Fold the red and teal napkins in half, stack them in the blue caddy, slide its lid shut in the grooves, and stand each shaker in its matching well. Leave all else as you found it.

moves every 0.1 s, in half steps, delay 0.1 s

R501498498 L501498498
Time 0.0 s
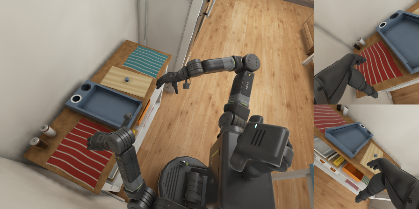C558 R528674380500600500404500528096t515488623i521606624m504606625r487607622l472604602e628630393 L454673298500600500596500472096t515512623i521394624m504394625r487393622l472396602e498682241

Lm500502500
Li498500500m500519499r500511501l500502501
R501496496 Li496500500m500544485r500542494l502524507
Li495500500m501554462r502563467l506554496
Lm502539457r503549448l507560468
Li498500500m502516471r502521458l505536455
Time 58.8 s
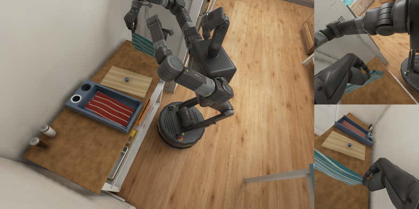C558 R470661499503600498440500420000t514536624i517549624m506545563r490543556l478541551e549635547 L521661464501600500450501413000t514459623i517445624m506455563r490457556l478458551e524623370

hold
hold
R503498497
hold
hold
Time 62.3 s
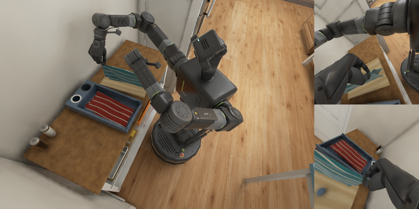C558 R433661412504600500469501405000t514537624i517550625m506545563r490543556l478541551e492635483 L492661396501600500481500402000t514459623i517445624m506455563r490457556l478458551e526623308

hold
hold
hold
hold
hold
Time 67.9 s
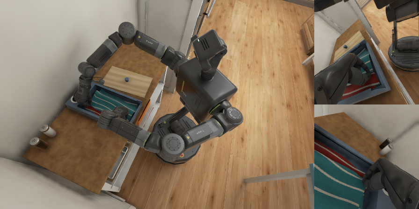C558 R411702365503600499457501410000t514537624i517550625m506545563r490543556l478541551e468631443 L468702342501600500468500405000t514459623i517445624m506455563r490457556l478458551e526653289

R499492489t501503498i500501499m500499504r500498503l500500502 L499494489t501500499i499500499m500500502r500500503l501501503
R499486486t501494500i498512501m500500507r500498507l501498507 L499488486t501510501i498492501m500501506r500502507l501502506
R499478489t501491501i498516501m500499510r500498508l500499505 L500478487t501514501i498489501m500501506r500502508l501502507
R499460492t500490501i498514501 L499460492e498476506
R501442496t500495501i499507500r500499503l500500502 L500442497i499495501m500500502r500501503e498466509
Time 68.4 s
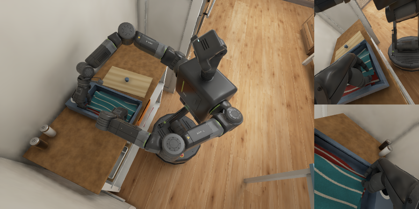C558 R410699363504600500457501410008t515530624i516562625m506544572r490541564l478540557e467630441 L467699339501600500469500405008t515469624i516436625m506456569r490459564l479461558e526652289

R503430500r500500502 L503432500m500500502l500500501e498462512
R504426501 L504428501m500500502e500466513
R503424500l501500501 L504426501m500500502e499466514
R503428500 L503430500m500500502e500468516
R501438498 L504440498m500500502e497472516
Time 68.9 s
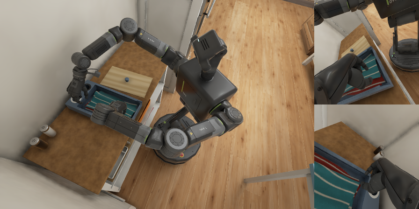C558 R410683363503600499457501410013t515527625i515566625m506544574r490540566l479540559e470624442 L467683339501600500469500405013t515473624i515433626m506456572r490460566l478461559e526643290

R501450498l500499501 L503452500e497478516
R503472500 L504472501m500500502
hold
hold
hold
hold
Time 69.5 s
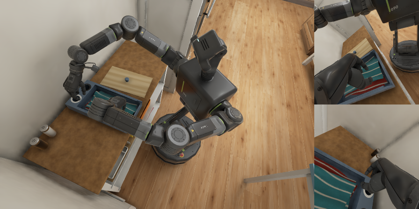C558 R410675363504600500457501410013t515527625i515566625m506544574r490540566l479539560e471621441 L466675339501600500469500405013t515473624i515433626m507456575r490460566l478461559e526638292

hold
R504498498
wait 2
Rt500499500i500502501m500500501
Rt500491501i500512502m499501510
Rt500477502i502524502m498513534
Rt500467499i506531499m499542546
Rt500471497i507525497m499556536
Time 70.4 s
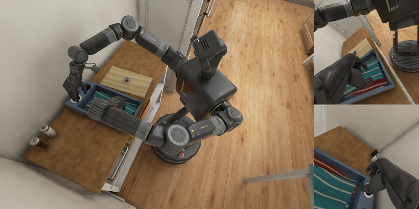C558 R410675363504600500457501410041t515511627i516586628m505549600r490540566l479539560e471621441 L466675339501600500469500405013t515473624i515433626m507456575r490460566l478461559e526638292

Ri506515497m502542515
Rm502524501
Rm501510499
hold
hold
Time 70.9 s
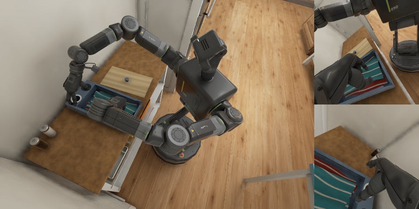C558 R410675363504600500457501410096t515488623i523605625m506605625r490540566l479539560e471621441 L466675339501600500469500405013t515473624i515433626m507456575r490460566l478461559e526638292

R510498516500508500500t500506501i500497501m500496500
R515498535500518500500t500512501i500491501m500490500
R521500559500528500500t500515501i500488501m500487501
R526500573502536501500t500512500i500490499m500487500
R531504579502540501500t500512500i501491499m500488500
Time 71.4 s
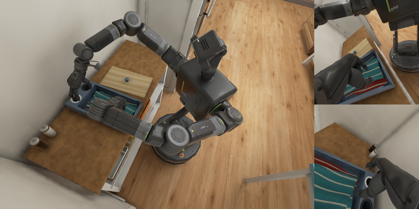C558 R412675371503600499445501417077t515502625i523593626m506594625r490540566l479539560e474619448 L466675339501600500469500405013t515473624i515433626m507456575r490460566l478461559e526638292

R531504582502540501500t500513500i501490500m500488500
R529504581502540501500t500506500i500488500m500489500e551474555
R531502582502542501500t500504500i500495500m500495500e553472549
R529502581502540501500t500502500i500495500m500497500e554474544
R531504582500540500500t500503500i500499500r500500499l500500499
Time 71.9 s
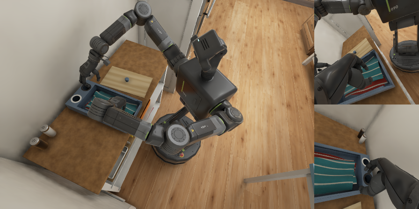C558 R419677392502600499419500441050t515514625i524580625m506579625r490540566l479539560e487612463 L467675339501600500469500405013t515473624i515433626m507456575r490460566l478461559e526638292

R528504582503540500500t500501500i500498500l501500500
R530502584503542500500t500503500i500498500m500498500
R529502581503542500500t500501500i500499500m501500500
R529502581502542501500t500499500e553478520
R530504584503542500500t500499500e554476516
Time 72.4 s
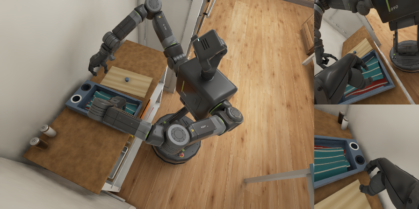C558 R426679412501600498404500473045t515517625i524577625m506577625r490540566l479539560e501608473 L467675339501600500469500405013t515473624i515433626m507456575r490460566l478461559e526638292

R529502581503540500500e551478513
R528502580503538500500e548482511
R527502574502536501500
R521502559503530500500
R517500542503522500500
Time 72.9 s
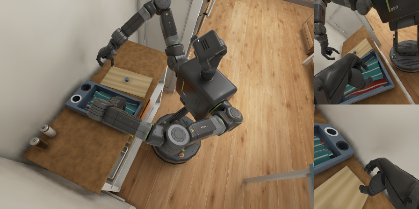C558 R432680432500600499400500506046t515516625i524577625m507578625r490540566l479539560e514603477 L467675339501600500469500405013t515473624i515433626m507456575r490460566l478461559e526638292

R509498520
R505498507500504500500
hold
hold
hold
B500504498
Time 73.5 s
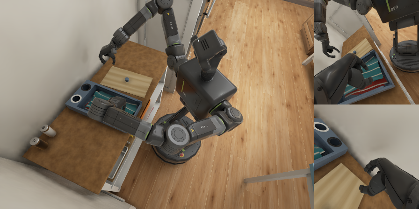C558 R433680436500600499401500513046t515516625i524577625m507578625r490540566l479539560e517601477 L467675339501600500469500405013t515473624i515433626m507456575r490460566l478461559e526638292

B498515493
B496530486
B494545480
B494555476
B494558474
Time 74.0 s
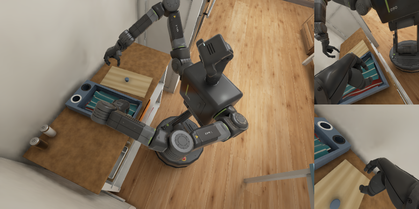C558 R444681432500600499402500517046t515516625i524577625m507578625r490540566l479539560e527601471 L473675334501600499464500407013t515473624i515433626m507456575r490460566l478461559e530638285

B494555475
B494548478
B496535484
B498518492
hold
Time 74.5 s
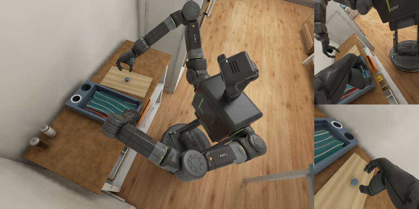C558 R463680421500600500403500525046t515516625i524577625m507578625r490540566l479539560e550602454 L485675321501600500457500410013t515473624i515433626m507456575r490460566l478461559e537638270

hold
hold
hold
hold
hold
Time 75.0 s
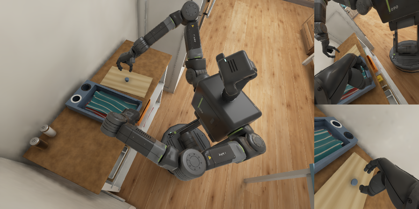C558 R463681423500600499403500525046t515516625i524577625m507578625r490540566l479539560e551602453 L484675323501600499457500410013t515473624i515433626m507456575r490460566l478461559e537638269

hold
hold
L502498501
hold
hold
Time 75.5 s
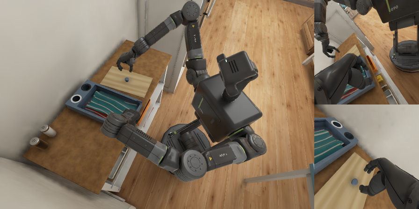C558 R463680422500600499403500525046t515516625i524577625m507578625r490540566l479539560e551601453 L484675322501600499457500410013t515473624i515433626m507456575r490460566l478461559e538638268

R504512498500498500500
R503534500500494500500
R502562501500492500500
R502580501502490501500
R503582500502490501500
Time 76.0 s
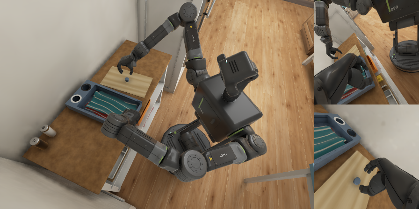C558 R463689422500600499402500521046t515516625i524577625m507578625r490540566l479539560e548604455 L484675322501600500457500409013t515473624i515433626m507456575r490460566l478461559e538638268

R503568500500492500500
R504550498
R503536497
R503522497
hold
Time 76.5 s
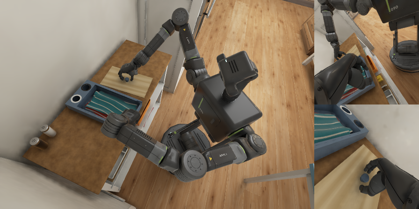C558 R463704422500600500401500516046t515516625i524577625m507578625r490540566l479539560e542614459 L484675322501600500457500409013t515473624i515433626m507456575r490460566l478461559e538638268

hold
R503496500
hold
Rt500504500i500496500m499496500
R502500501502498501500t500509500i500491500m499491500
Rt500512500i500488500m500488500
R502500501t500512500i500489500m500488500
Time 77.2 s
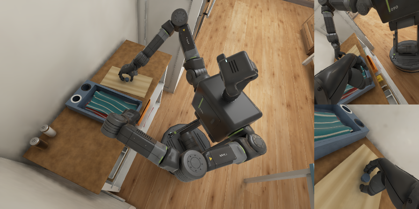C558 R463705423500600500401500516038t515520625i524573626m506573625r490540566l479539560e541615460 L484675322501600500457500409013t515473624i515433626m507456575r490460566l478461559e538638268

Rt500503499i500498499m500498499
Rt501509497i499496498m500497498r500500498l500501498
Rt501516495i499493498m500495497r500500497l500500497
Rt501517495i499491498m500492497r500500497
Rt501515495i498490497m500492497r500500497l501500498
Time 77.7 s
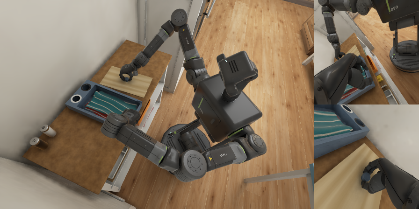C558 R463705423500600500401500516019t515531623i524565625m506564624r490540564l479539558e541615460 L484675322501600500457500410013t515473624i515433626m507456575r490460566l478461559e538638268

Rt501515495i498489497r500500497l501501498
Rr500500497l501501498
Rr500500497l500500498
hold
Rm499493498r500501497l500500498
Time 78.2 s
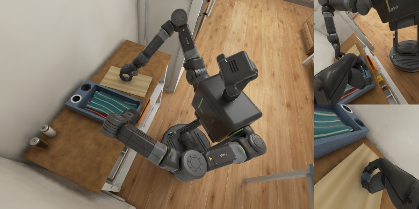C558 R463705423500600500401500516017t515531623i524564625m507563624r490540559l479540554e541615460 L484675322501600500457500409013t515473624i515433626m507456575r490460566l478461559e538638268

R504492498
R510478498e509478489
R518460494r499501499l500501499
R536442488
R552430481
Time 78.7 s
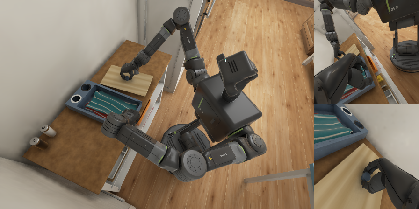C558 R465701422500600500401500516017t515531623i524564625m506562625r490541557l479541552e543612458 L484675322501600500457500410013t515473624i515433626m507456575r490460566l478461559e538638268

R561426473500506500500r500501499l500501499
R558434464500514500500e549476494
R542458455500524500500e508494496
R526480446498534499500e467494486
R516496446498538499500e442488470
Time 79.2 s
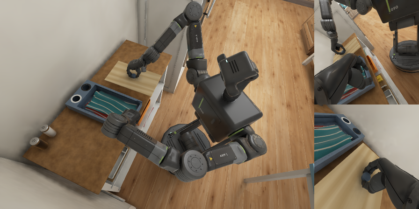C558 R477687414499600500404499527017t515531623i524564625m506562625r490542556l478542551e555603455 L484675322501600500457500410013t515473624i515433626m507456575r490460566l478461559e538638268

R511498449500536500500e438496472
R510498459500528500500e448504481
R509496474500520500500e462508490
R506496487e481506498
R504496495
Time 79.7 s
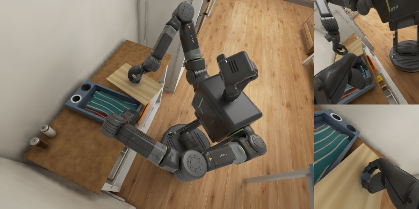C558 R479687404500600501413499550017t515531623i524564625m506562625r490542556l478542551e542602449 L484675322501600500457500410013t515473624i515433626m507456575r490460566l478461559e538638268

hold
hold
hold
B498503502
B495511508
B489523515
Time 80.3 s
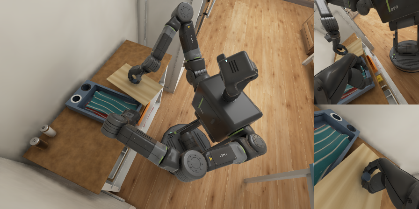C558 R479688404500600500413500550017t515531623i524564625m506562625r490542556l478542551e541602449 L485675321501600499458500409013t515473624i515433626m507456575r490460566l478461559e538638268

B483535523
B478544529
B474552535
B471557538
B469559540
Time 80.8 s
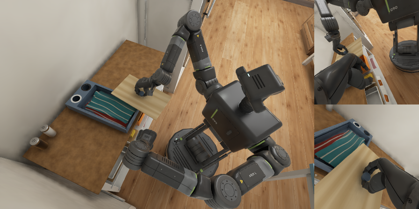C558 R493687376500600500409500541017t515531623i524564625m506562625r490542556l478542551e549602430 L507675294501600500467500406013t515473624i515433626m507456575r490460566l478461559e562638249

B469559540
B471557538
B473554536
B477545531
B481536525
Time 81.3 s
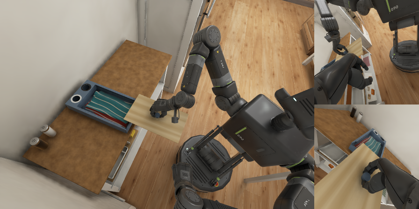C558 R517687340500600500404499528017t515531623i524564625m506562625r490542556l478542551e565602402 L542675262501600500480500402013t515473624i515433626m507456575r490460566l478461559e602638224

B487527518
B493516510
hold
hold
hold
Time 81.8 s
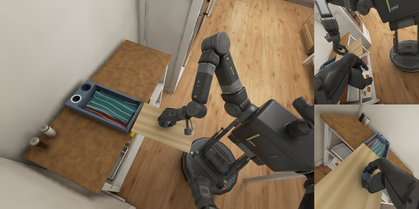C558 R526687329500600500403499524017t515531623i524564625m506562625r490542556l478542551e572602390 L554675252501600500485500401013t515473624i515433626m507456575r490460566l478461559e620638216

hold
hold
hold
hold
hold
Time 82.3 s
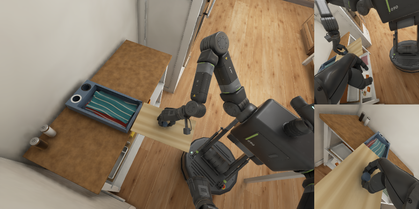C558 R525687330500600500403500524017t515531623i524564625m506562625r490542556l478542551e572602391 L553675252501600500485500401013t515473624i515433626m507456575r490460566l478461559e620638216

hold
R495512503500504500500
R485526506500506500500
R476528511500506500500t502515496i498489497r500501500
R471518513
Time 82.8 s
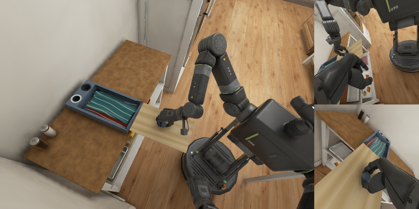C558 R523691331500600500403500526017t515531623i524564625m506562625r490542556l478542551e570603390 L553675252501600500485500401013t515473624i515433626m507456575r490460566l478461559e620638216

R471508513
R474504513
R476502511
R476504511
R473504511
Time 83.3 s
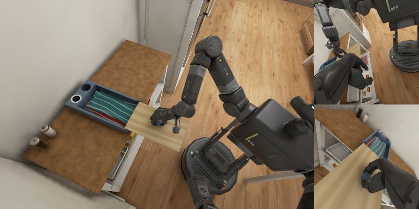C558 R516694334500600500404500527017t515531624i523564625m506562625r490543556l478542551e567607391 L553675253501600500485500401013t515473624i515433626m507456575r490460566l478461559e620638216

R469500513
R465496515
R462496518e494506501
R454494522e494506498
R444494524
